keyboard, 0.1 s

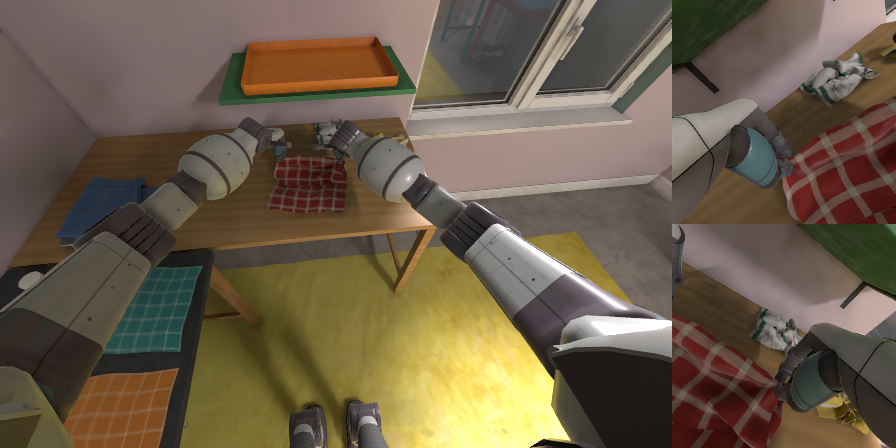R 19 665 792, 1 99 16, 4 -16 99, 0, tips 23 51 152, 31 69 154, 6 71 154. L -224 668 811, 0 99 15, -3 15 -99, 0, tips 23 -51 151, 31 -68 154, 6 -65 152. Base. Head -6 54. Camera 749, 0 81 58, 100 0 0

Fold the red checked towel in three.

R> a1 r9 s7 i1 L> a1 r9 s7 i1
